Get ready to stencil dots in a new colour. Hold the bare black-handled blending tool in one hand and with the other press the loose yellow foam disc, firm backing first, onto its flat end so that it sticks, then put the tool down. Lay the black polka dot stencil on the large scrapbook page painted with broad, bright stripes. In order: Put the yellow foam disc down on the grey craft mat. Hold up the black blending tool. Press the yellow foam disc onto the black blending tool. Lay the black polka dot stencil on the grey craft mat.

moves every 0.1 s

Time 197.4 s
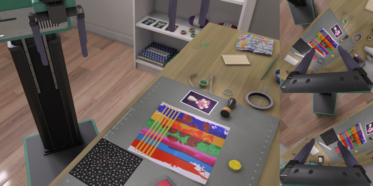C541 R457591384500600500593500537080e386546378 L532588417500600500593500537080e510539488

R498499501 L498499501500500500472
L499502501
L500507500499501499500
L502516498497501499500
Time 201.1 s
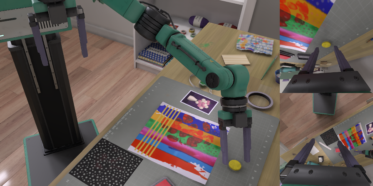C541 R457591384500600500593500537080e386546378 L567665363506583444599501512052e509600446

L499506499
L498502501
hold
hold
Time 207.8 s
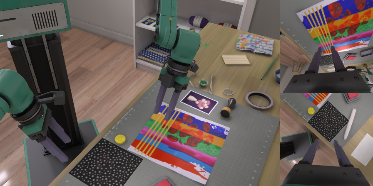C541 R452650366537593503508500400052e361576370 L519654401474592472573499432032e519573486

R532502526e534497499 L550497520506495493500
R534502527 L549497520506495493500
R534501527 L548496520506495494500
R534500527 L548496520506495493500
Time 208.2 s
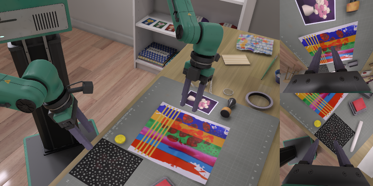C541 R467652377537593503508500400052e376576371 L541653409485596478578498437032e519573486

R533501527 L549497519506495493500
R529501524 L549497519506495493500
R524501520 L547497519506495493500
R517501514 L542497517505496493500
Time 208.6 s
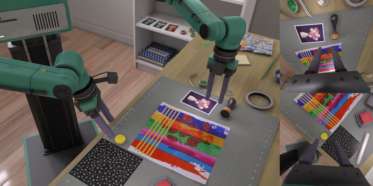C541 R481652387537593503508500400052e390577375 L563652417495599485582496443032e519583483

R509500509 L534497514505497494500
R503499504 L523498510504497496500
L513498506502498497500
L506499503
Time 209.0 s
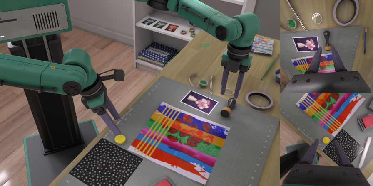C541 R484653389537593503508500400052e393577376 L575652421501600490584494446032e519588477

L501499501
hold
hold
hold
L498498501
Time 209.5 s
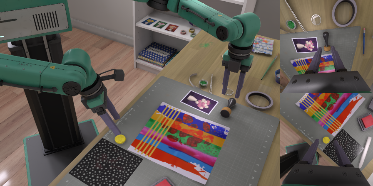C541 R484653389537593503508500400052e393577376 L575652421502600490584493446032e519588477

L497498501
hold
hold
hold
R500504500 L498504500
